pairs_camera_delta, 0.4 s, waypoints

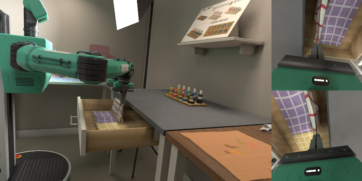R -78 74 1008, -9 98 17, 94 3 34, 2. L -142 42 1177, -8 98 17, -94 -2 -33, 2. Base. Camera 1040, 8 -98 -17

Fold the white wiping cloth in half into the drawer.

R: position x=-22 y=+18 z=-4 rotation rx=+0.0 ry=+0.0 rz=+0.1 grip=-2 | L: position x=-23 y=+18 z=-4 rotation rx=-0.1 ry=+0.0 rz=+0.0 grip=+1
